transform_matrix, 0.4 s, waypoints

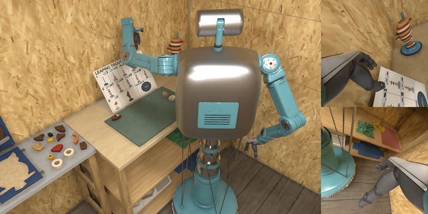R 100 -281 638, -28 3 -96, 91 34 -25, 96, tips 15 -12 123, 21 106 124, 4 106 125. L 594 479 1178, 0 -7 -100, -100 -1 0, 54, tips 15 -12 124, 22 -81 126, 4 -81 125. Base. Camera -1119 152 1950, 79 9 -61, 8 -100 -5
right matrix: -0.322 0.905 -0.277 0.100 0.938 0.344 0.035 -0.281 0.127 -0.249 -0.960 0.638; gripper: 0.096; thumb: 0.015 -0.012 0.123; index: 0.021 0.106 0.124; middle: 0.004 0.106 0.125
left matrix: 0.008 -1.000 -0.001 0.594 -0.998 -0.008 -0.069 0.479 0.069 0.001 -0.998 1.178; gripper: 0.054; thumb: 0.015 -0.012 0.124; index: 0.022 -0.081 0.126; middle: 0.004 -0.081 0.125
base: 0.000 0.000 0.000

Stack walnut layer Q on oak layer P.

left matrix: -0.399 -0.917 -0.027 0.523 -0.914 0.400 -0.061 0.496 0.067 0.001 -0.998 1.129; thumb: 0.016 -0.012 0.124
